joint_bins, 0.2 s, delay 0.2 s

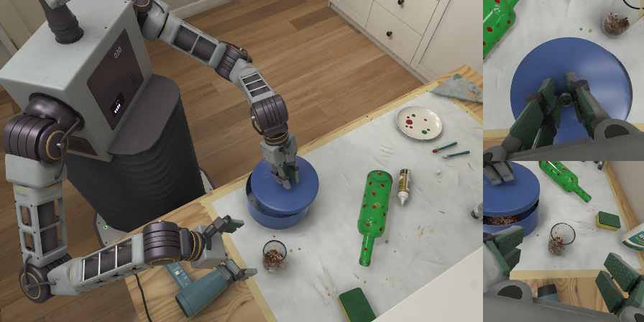R joints 1 41 11 128 -121 79 -8, 549 -317 174, 62 36 -69, 50 -87 0, 112. L joints 56 9 -53 92 -137 98 24, 607 -68 139, 29 -19 -94, -57 -82 -1, 20. Torso joints 258. Camera 658 -592 1018, -18 52 -83, 96 27 -4

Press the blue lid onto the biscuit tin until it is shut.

128 128 128 128 128 128 128 255 128 128 128 128 128 128 128 0 128
